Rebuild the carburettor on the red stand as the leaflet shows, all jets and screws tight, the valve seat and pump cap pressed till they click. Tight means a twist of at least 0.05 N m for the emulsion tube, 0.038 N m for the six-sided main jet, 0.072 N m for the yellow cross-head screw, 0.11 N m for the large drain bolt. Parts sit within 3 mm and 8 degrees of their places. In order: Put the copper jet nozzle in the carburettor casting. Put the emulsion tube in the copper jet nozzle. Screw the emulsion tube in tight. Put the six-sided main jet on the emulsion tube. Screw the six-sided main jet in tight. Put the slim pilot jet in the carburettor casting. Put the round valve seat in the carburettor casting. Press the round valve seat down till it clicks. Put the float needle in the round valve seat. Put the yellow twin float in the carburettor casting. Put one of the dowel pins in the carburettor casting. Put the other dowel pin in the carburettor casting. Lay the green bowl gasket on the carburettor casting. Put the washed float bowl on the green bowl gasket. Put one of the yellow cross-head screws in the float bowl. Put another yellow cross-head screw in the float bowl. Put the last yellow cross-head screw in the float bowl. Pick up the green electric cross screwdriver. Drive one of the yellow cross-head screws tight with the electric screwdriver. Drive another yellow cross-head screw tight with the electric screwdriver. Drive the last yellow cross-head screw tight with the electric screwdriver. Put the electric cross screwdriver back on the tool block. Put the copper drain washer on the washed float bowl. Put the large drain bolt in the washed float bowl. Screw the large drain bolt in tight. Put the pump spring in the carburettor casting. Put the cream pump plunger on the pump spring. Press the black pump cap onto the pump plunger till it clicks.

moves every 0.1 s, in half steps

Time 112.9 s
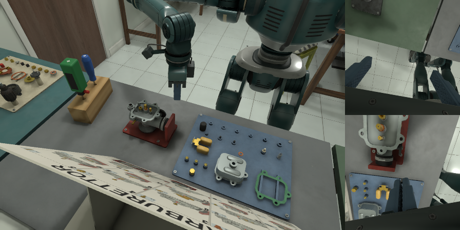C546 R500606373500600501509499600003e472549441 L660565329499600500407499537110e718540366

R399486496501536502500e498498526
R399494496500536500500e498502519
R406500497500532500500
R426506500499526503500
R450512499499518503500
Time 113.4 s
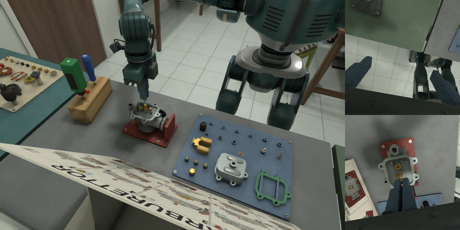C546 R476606372500600501538499593003e472549446 L660565329499600500407500537110e718540366

R472522499500510500500
R490530498
R497530499
R500524500
hold
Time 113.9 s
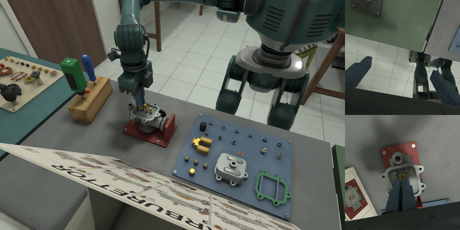C546 R474613372501600501540499592003e472551446 L660565329499600500407499537110e718540366

hold
R500500500
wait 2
R502502499498500501500
R502506499
R500506500
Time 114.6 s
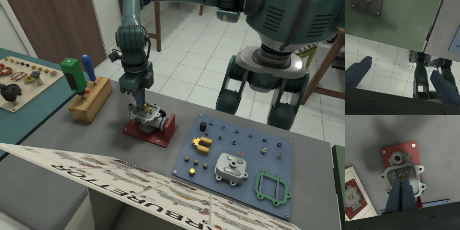C546 R474613372500600500540500592003e472552446 L660565329499600500407499537110e718540366

R498506501
R498506501
R500506500
R500506500
R500506500
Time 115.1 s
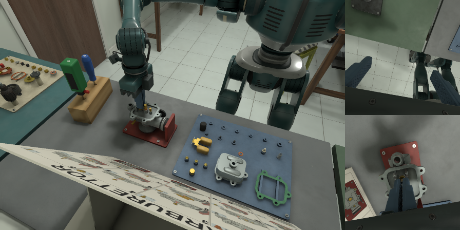C546 R474615372500600500540500592003e472552446 L660565329499600500407500537110e718540366

R500506500
hold
R502504499
R502506499
hold
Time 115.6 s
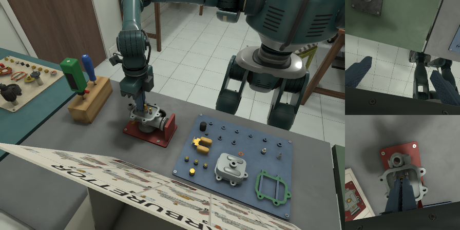C546 R474616372500600500540500592003e472553446 L660565329499600500407500537110e718540366

hold
R500502500500500500510
R500502500500500500506
hold
hold
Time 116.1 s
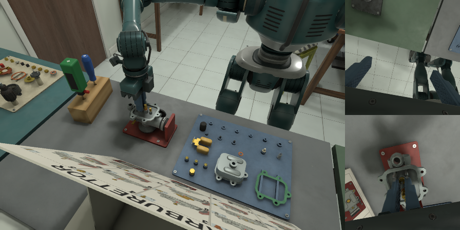C546 R474617372500600500540500592010e472553446 L660565329499600500407500537110e718540366

hold
hold
R500482500
R504464498500500500540
R521454489500500500540
R544456480500500500540
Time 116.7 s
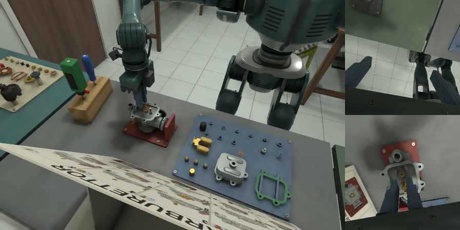C546 R476610371500600500540500592019e472551445 L660565330499600500407500537110e718540366

R567476468500500500540e505484461
R581500460500502500537e508486446
R586514458
R589520459
R587526459502500499500 L500500500
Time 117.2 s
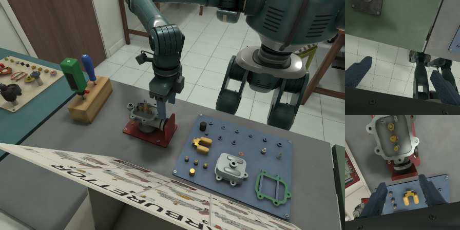C546 R497610361500600500541500591064e474549431 L660565329499600500407500537110e718541366

R584534459
R583542460
R578542464
R569542469500502500500e527510443
R558542472
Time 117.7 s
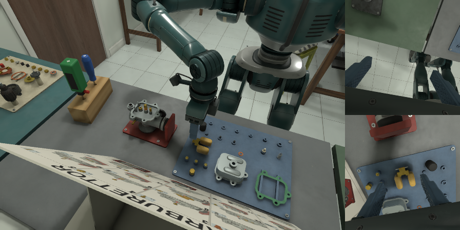C546 R519620351499600501542499591065e482552413 L660565329499600500407500537110e718541366

R539542480
R522544491
R507534496
R504524498
R500512500
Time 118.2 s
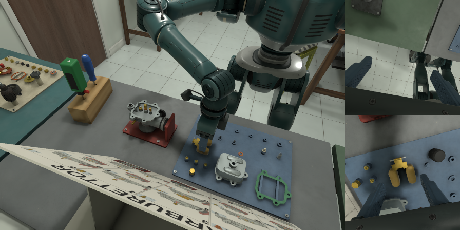C546 R525630348499600501542499591065e485556407 L660565329499600500407500537110e718541366

R500504500
hold
R500500500
R500502500
R498510501499496498500
R499520503497494499500
